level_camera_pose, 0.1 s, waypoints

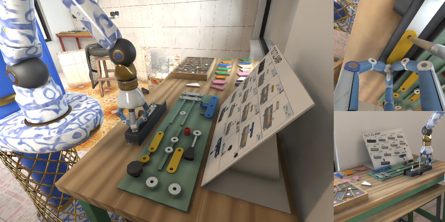R -129 356 491, 0 100 0, 93 0 -36, 19, tips 0 -18 132, 15 7 132, -15 8 132. Base. Camera 1246, -3 52 85, 100 6 0
R468589373500600500593500464019t500500500i500500500m500500500 B500500500

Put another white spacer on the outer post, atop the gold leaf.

R468589373500600499593500464028t500495500i505503500m496503500
